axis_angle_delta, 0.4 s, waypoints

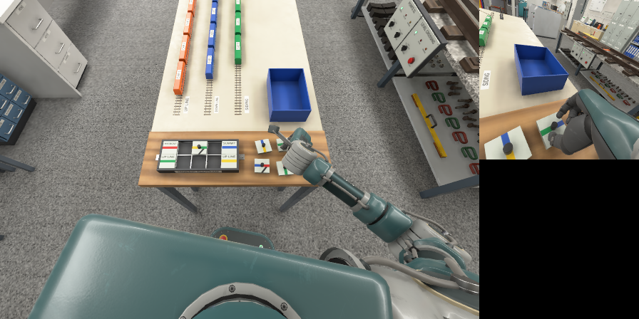R 493 -98 37, 24 26 -93, 85 -52 7, 16, tips 15 25 124, 15 69 125, 6 43 74, -10 41 66, -22 39 59. Base. Head 11 66. Camera 111 8 676, 40 8 -91, 19 -98 0

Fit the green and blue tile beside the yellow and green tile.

position: 0.0 0.1 -0.5; gripper: 1.1; thumb: 0.0 0.4 0.0; index: 0.0 -0.3 0.0; middle: 0.0 0.0 0.0; ring: 0.0 0.0 0.0; little: 0.0 0.0 -0.1
